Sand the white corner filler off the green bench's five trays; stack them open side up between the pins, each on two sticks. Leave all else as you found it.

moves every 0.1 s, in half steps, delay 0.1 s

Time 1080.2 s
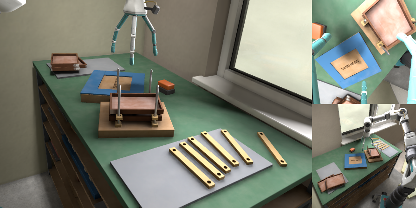C525 R484564496500600499416500446175t500406699i582548700m418547699e483467407

R461552600502450502500
R473580575502452502500
R481600552502456502500
R487596531504464500500e510554547
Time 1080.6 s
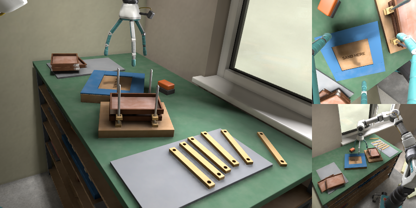C525 R478573512500600499434499424175t500406699i582548700m418547699e480469427

R490576519504472500500e511548533
R493546511e510534517
R496520502502492500500
hold
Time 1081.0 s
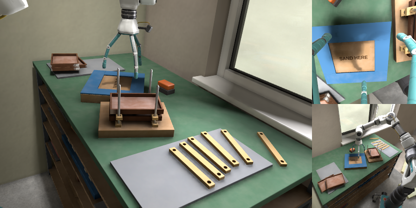C525 R477586516500600500447500415175t500406699i582548700m418547699e481476434

R496498498
hold
hold
B500500502
B500499510
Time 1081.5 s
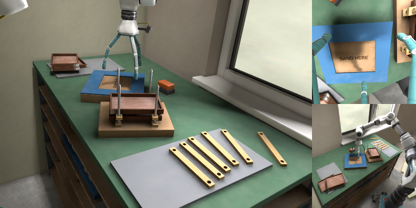C525 R477586516500600500447500415175t500406699i582548700m418547699e481476434

B501499524
B501498539
B502498552
B503497562
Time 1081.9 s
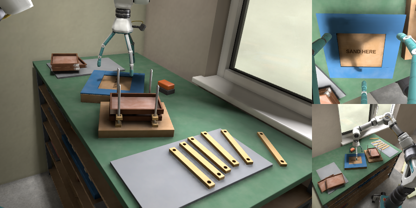C525 R468586527500600500455500411175t500406699i582548700m418547699e480476443

B503497569
B503497573
B503497574
B503497572
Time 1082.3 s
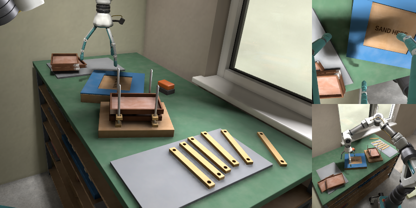C525 R443586549500600500474500403175t500406699i582548700m418547699e472476469

B503497568
B503497560
B502497549
B501498536
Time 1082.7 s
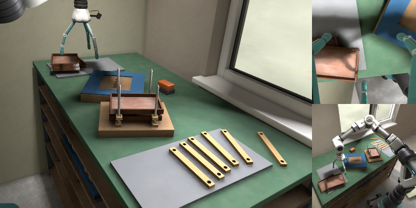C525 R416586565500600500493500400175t500406699i582548700m418547699e460476493

B501499522
hold
hold
hold
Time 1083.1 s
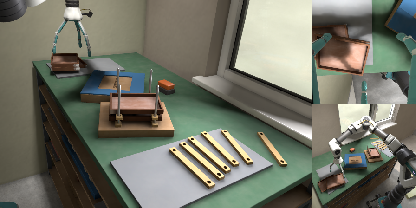C525 R408586569500600500498500400175t500406699i582548700m418547699e454476501

hold
R498498498
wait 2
R487496507500494500500
R474496520500486500500
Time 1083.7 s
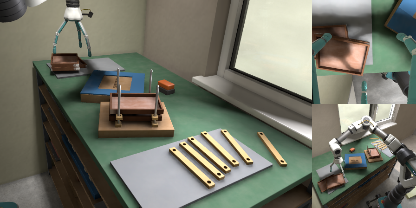C525 R408586569500600500498500400175t500406699i582548700m418547699e454476501

R453496540500474500500
R437498556500464500500
R428498565502460500500
R426496565502460500500
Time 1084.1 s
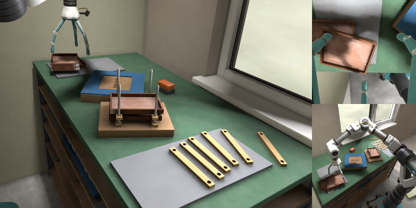C525 R403586574500600500510500401175t500406699i582548700m418547699e448478506

R439496554502466500500
R455496540502474500500e463540533
R474496522502484500500
hold
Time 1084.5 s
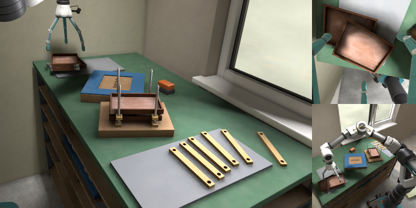C525 R392586584500600500530500405175t500406699i582548700m418547699e438482513

hold
hold
R498498498500500500500
hold
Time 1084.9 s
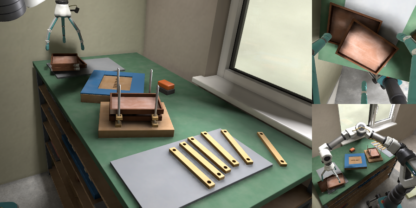C525 R391586586500600500533500406175t500406699i582548700m418547699e437484514

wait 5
R496496498
hold
hold
hold
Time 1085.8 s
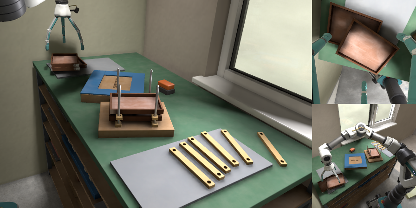C525 R390586586500600500533500406175t500406699i582548700m418547699e437484514

hold
R498516496500502500500
R495538494500504500500e501530510
R495562494500506500500e501546514
R495562494502506500500
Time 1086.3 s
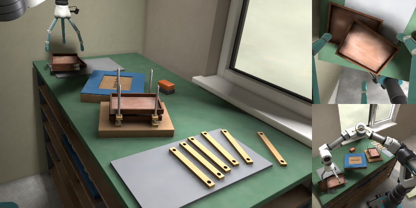C525 R390588586500600500533500405175t500406699i582548700m418547699e437485515

R497542494
R497518494
R498502496
hold
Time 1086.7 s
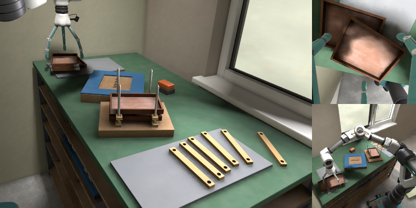C525 R390597585500600501530501405175t500406699i582548700m418547699e437490516

hold
hold
R498498496
R498508498e500518504
R498524498498500500500e499528506
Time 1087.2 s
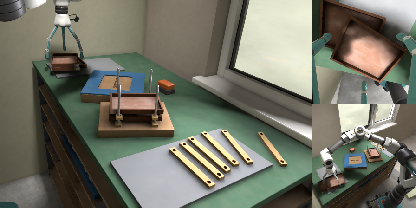C525 R390597585500600501530501405175t500406699i582548700m418547699e437490516

R500532498e499534508
R500524498500500500500e501526506
hold
hold
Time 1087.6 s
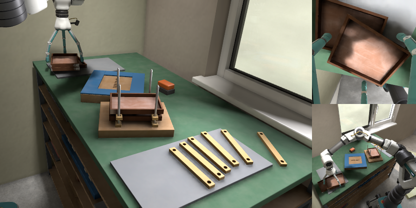C525 R390602585500600500530500405175t500406699i582548700m418547699e437493517

hold
R498498498
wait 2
R498496498t500506500i496497500m505497500
R496496500498500500500t500511500i491495500m509494500
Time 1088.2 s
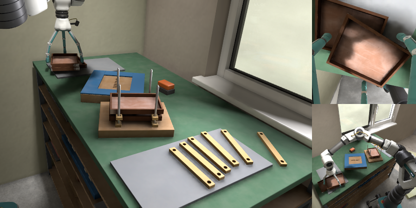C525 R390602585500600500530500405175t500406699i582547700m419547699e437494517

Rt500512500i490494500m510494500
Rt500512500i490494500m510494500
Rt500512500i490494500m510494500
Rt500501500i499500500m502499500
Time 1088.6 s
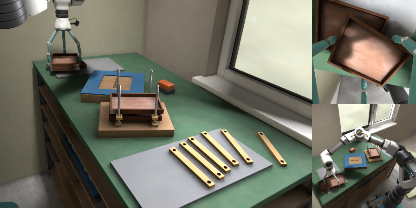C525 R390602586500600500530500405148t500421699i571540699m429540699e437494517

Rt500503501i491496502m509496502
Rt500508502i482492504m518492504
Rt500514502i479489504m521489504
Rm520490503
hold
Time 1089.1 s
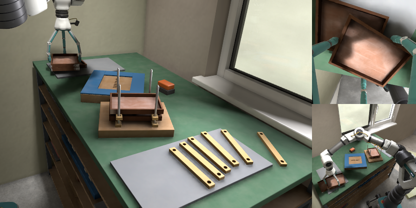C525 R390602585500600499530500405143t500426700i570538700m431538700e436494517

Rt500510501i479492502m521491502
Rt500509501
Ri478492502m522492502
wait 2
R500480496
R505464493500502500500
R528456475500504500500i478493502m522493502
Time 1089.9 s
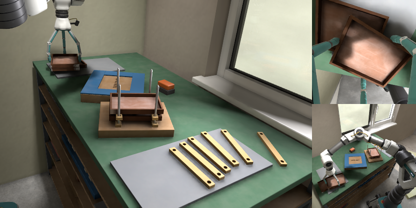C525 R390601585500600499530500405142t500427700i570538700m431538700e437494517

R558462455500508500500e565478462
R586476434500510500500e591482446
R603488422500512500500e605488434
R607494418500512500500i477494503m522494502e606496428
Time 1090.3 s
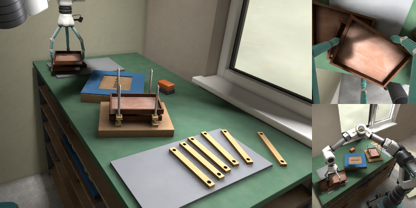C525 R397596580500600500527500404142t500427700i570539700m431538700e445489511

R609496416500512500500
R609496416498512498500
R609498416498512498500
R609498416498512498500t500507501
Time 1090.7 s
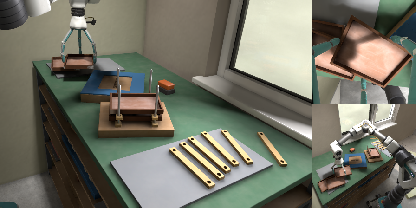C525 R416595567499600500520501402142t500428701i570540700m431539700e463488498

R609498416500512500500m522494503
R609496414500512500500i477494503
R609496414498512500500m523494502e588560388
R609498416498512498500m524493502e582582386
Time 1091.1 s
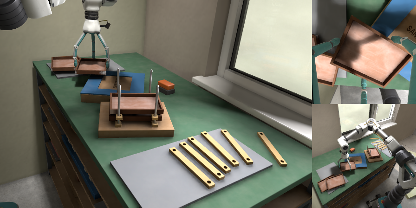C525 R434595553499600501513501401142t500429701i570540700m430540700e479491481

R607498418498512498500t500506500
R603500420498512498500m523494502
R594498425498512498500t500505500
R573500439t500505501
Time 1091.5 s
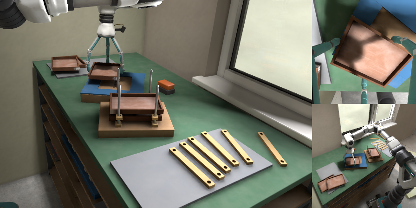C525 R453595540499600501506501400142t500429700i570541700m431540700e492508460

R554498455498506498500i477494502
R532498473
R515496485
Rt500504500
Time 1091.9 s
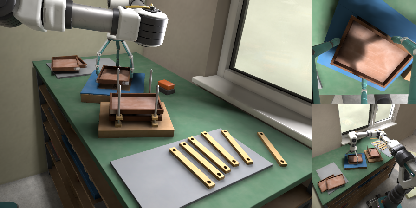C525 R463596532499600500502500400142t500429701i570541700m431540700e496530449

hold
hold
Ri476494503
R498502502502500498500t500504501
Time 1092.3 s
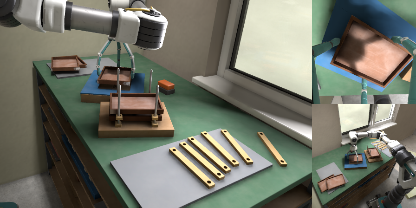C525 R464596531500600500502500400142t500429700i570541700m431540700e496531448

R501512510506500495500i476495503
R501522514507500493500
R501526512m523495502
R498522504t500503500
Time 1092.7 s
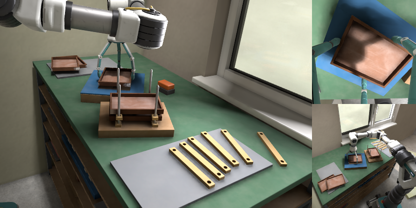C525 R465598533502600502502502400142t500429701i570541700m431540700e496530448

R496514498502502498500
R493506493
R491500491502500500500
R491498491
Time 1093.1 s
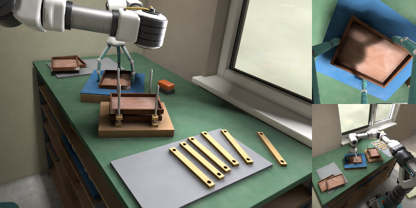C525 R464601533503600503501503400142t500429700i570541700m431541700e496530448

R493498491m524495502
Rm523495502
R497500492500500502500
hold
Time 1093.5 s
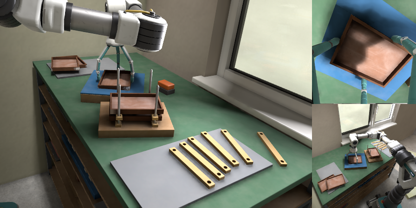C525 R464601533503600504501504400142t500427700i571540700m431539700e495532448

R499502494498500504500
hold
R500502496
R500502496500500504500
